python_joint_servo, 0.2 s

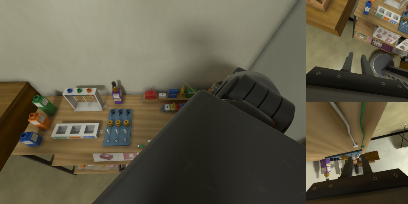R joints 9 64 -99 100 41 9 -140, 273 -314 63, 62 60 -50, -69 72 0, 25. L joints 76 89 -77 105 -62 11 71, 454 534 357, 40 -30 -87, -60 -80 0, 25. Torso joints 905. Base. Head -48 53. Camera 100 -55 812, 40 -45 -80, -74 -67 0
right.servo_j([0.160, 1.120, -1.721, 1.749, 0.716, 0.157, -2.449])
right.gripper.move(0.025)
left.servo_j([1.331, 1.561, -1.340, 1.828, -1.074, 0.184, 1.235])
left.gripper.move(0.025)
torso.move(0.905)
base.move(0.000, 0.000, 0.000)
head.move(-0.837, 0.927)

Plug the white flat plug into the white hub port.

right.servo_j([0.157, 1.092, -1.715, 1.712, 0.713, 0.159, -2.441])
left.servo_j([1.330, 1.561, -1.341, 1.829, -1.073, 0.185, 1.234])
head.move(-0.836, 0.927)
